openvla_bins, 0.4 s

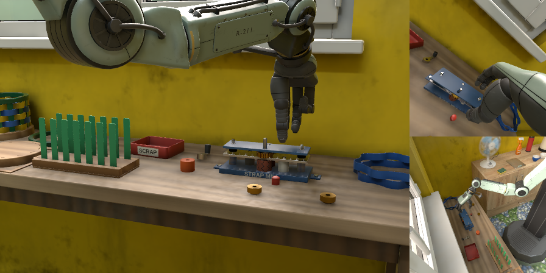R 168 -17 926, 1 97 25, 35 -23 91, 68, tips 19 13 149, 31 99 150, 8 99 150, -14 49 80. Camera 304, 0 -97 -23

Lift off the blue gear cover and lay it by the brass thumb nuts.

120 146 154 128 128 128 149 128 128 128 128 128 128 128 128 128 128 128 128
